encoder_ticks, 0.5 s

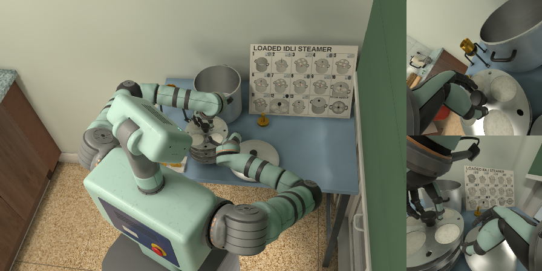R joints 54 23 -77 104 29 -80 149, 432 87 160, 15 60 -79, 97 -22 2, 29, tips 13 11 104, 13 68 106, 5 37 62. L joints 65 42 -74 96 109 -136 -159, 457 195 166, 1 -12 -99, -10 -99 12, 43, tips 12 -12 104, 18 -67 105, 3 -68 105. Torso joints 379. Base. Camera -326 -490 1412, 46 42 -78, 55 -83 -12
2661,2310,1173,3226,2373,1137,3741,29,13,11,104,13,68,106,5,37,62,2787,2529,1208,3145,3286,506,241,43,12,-12,104,18,-67,105,3,-68,105,379,0,0,2048

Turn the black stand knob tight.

2661,2310,1173,3226,2373,1138,3741,29,13,11,104,13,67,106,5,37,63,2864,2499,1131,3016,3480,541,497,45,12,-11,104,18,-68,105,3,-68,105,379,0,0,2048
